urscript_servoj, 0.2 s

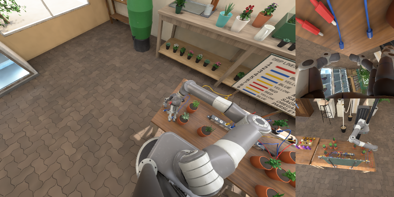R joints 33 96 77 110 142 -89 52, 370 261 45, -53 24 -81, -64 -74 21, 25, tips 0 -25 158, 30 118 163, 0 23 160, -30 124 157. Torso joints 747. Base. Head 35 61. Camera -6 195 858, 40 28 -87, 57 -82 0
servoj([0.5737, 1.6809, 1.3520, 1.9192, 2.4803, -1.5597, 0.9066])
rq_move(214)
set_thumb([0.000, -0.025, 0.158])
set_index([0.030, 0.118, 0.163])
set_middle([0.000, 0.023, 0.160])
set_ring([-0.030, 0.124, 0.157])
set_torso([0.747])
set_base([0.000, 0.000, 0.0000])
set_head([0.6124, 1.0613])

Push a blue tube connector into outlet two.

servoj([0.5757, 1.6849, 1.3511, 1.9169, 2.4790, -1.5567, 0.9041])
rq_move(213)
set_thumb([0.000, -0.025, 0.157])
set_index([0.030, 0.124, 0.156])
set_middle([0.000, 0.022, 0.161])
set_ring([-0.030, 0.124, 0.158])
set_base([0.000, 0.000, 0.0001])
